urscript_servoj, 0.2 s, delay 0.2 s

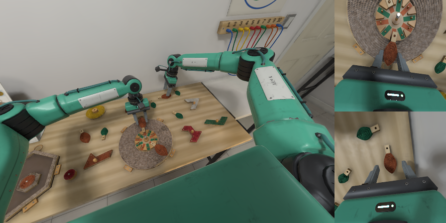R joints 96 36 -110 73 -68 67 -55, 717 -225 851, 1 25 -97, 100 -6 0, 66. L joints 83 16 -90 92 97 -91 76, 519 -14 848, -25 0 -97, 0 100 0, 39. Torso joints 554. Base. Camera 130 -27 1342, 62 -22 -75, -33 -94 0
servoj([1.6793, 0.6225, -1.9223, 1.2730, -1.1813, 1.1694, -0.9640]) # right
rq_move(101) # right
servoj([1.4540, 0.2768, -1.5787, 1.6024, 1.6932, -1.5952, 1.3272]) # left
rq_move(164) # left
set_torso([0.554])
set_base([0.000, 0.000, 0.0000])

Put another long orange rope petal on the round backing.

servoj([1.6805, 0.6202, -1.9219, 1.2743, -1.1817, 1.1695, -0.9601]) # right
servoj([1.4532, 0.2820, -1.5784, 1.6065, 1.6924, -1.5950, 1.3249]) # left
rq_move(168) # left
set_base([0.000, 0.000, -0.0004])
